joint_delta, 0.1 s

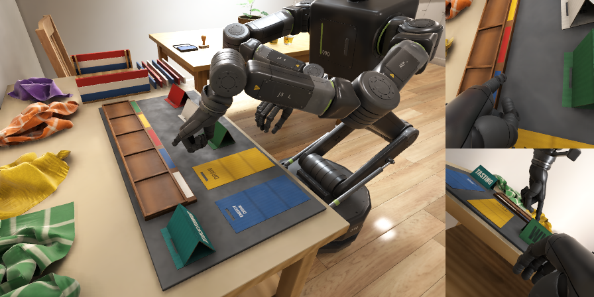R joints 94 1 -111 121 10 -105 112, 429 96 740, 46 9 -88, 86 18 47, 34, tips 15 22 124, 21 71 125, 4 72 126, -12 72 122, -28 74 109. L joints 89 23 -56 55 70 -84 -23, 683 188 780, -17 19 -97, -66 71 26, 0, tips 26 -83 87, 27 -144 97, 5 -40 64, -10 -38 58, -21 -38 54. Torso joints 136. Base. Camera 880 662 1162, -37 -73 -58, -90 44 2

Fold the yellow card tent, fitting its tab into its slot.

R500497500497501500499499t500500500i500500500m500501500l500501500 L499502501500501500498500t500500500i500500500m500500500r500501501l500500500 B500509504
